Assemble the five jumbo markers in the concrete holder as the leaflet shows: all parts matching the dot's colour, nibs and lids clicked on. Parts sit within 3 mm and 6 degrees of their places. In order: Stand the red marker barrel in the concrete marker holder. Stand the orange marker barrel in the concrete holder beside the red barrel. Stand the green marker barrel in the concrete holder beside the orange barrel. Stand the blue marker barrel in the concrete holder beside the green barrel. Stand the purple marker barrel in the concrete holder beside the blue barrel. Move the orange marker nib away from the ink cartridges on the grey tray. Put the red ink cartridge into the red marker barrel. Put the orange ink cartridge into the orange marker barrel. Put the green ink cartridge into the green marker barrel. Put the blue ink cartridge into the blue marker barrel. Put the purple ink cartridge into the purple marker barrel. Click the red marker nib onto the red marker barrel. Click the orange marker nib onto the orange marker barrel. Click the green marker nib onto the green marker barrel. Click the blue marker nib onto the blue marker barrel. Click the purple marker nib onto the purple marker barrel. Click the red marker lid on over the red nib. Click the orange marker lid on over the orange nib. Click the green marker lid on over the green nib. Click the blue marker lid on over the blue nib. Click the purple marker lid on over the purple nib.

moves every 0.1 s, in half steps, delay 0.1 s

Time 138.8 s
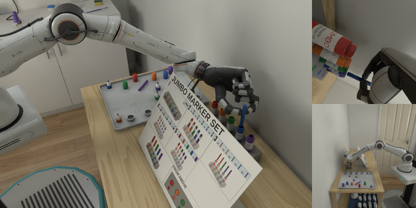C540 R561637399513518403599497513000t524552655i526577657m509564590r486561580l468560573e430574437

hold
hold
hold
R498518500t501507497i501493497m500500502r500499501l501499501
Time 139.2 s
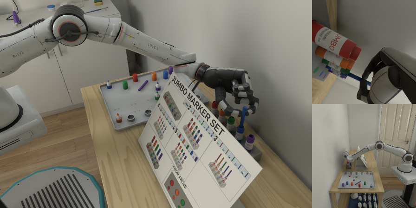C540 R561639399513518402599497513000t524552655i526577657m509564590r486561580l468560573e430575437

R498538500t501511495i502490494m500500501
R498546500t502512494i503489493l501500500
R498536500t501509496i502491495r500501499
R498518502t500503499i500497499r500500499
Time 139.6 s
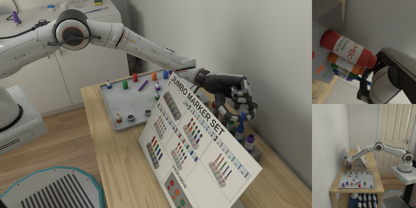C540 R561646399513518402599497513000t525553655i527577657m509564591r486560581l469559573e432579438

Rt499499500i499501500l500499500
Rt500498500i499502500l500500501
Rt500497500i499502500
Rt500497500i499503500
